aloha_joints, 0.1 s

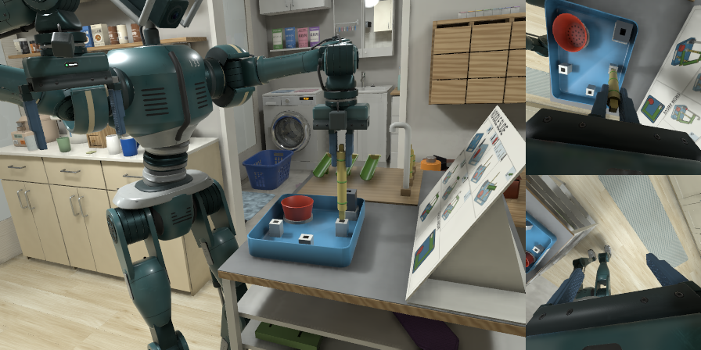R joints 135 65 -110 114 -65 102 -132, 369 -299 318, 0 0 -100, 0 -100 0, 110. L joints 98 37 -96 90 -83 89 -7, 504 172 182, -1 0 -100, 87 49 0, 19. Torso joints 462. Base. Camera 1027 -459 423, -75 59 -31, 64 77 -8
[1.711, 0.641, -1.669, 1.571, -1.456, 1.562, -0.130, 0.17, 2.355, 1.140, -1.925, 1.984, -1.135, 1.779, -2.308, 1.00, 0.462, 0.000, 0.000, 0.000]

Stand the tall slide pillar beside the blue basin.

[1.706, 0.641, -1.671, 1.572, -1.460, 1.557, -0.130, 0.00, 2.355, 1.140, -1.925, 1.984, -1.135, 1.779, -2.307, 1.00, 0.462, 0.000, 0.000, 0.000]
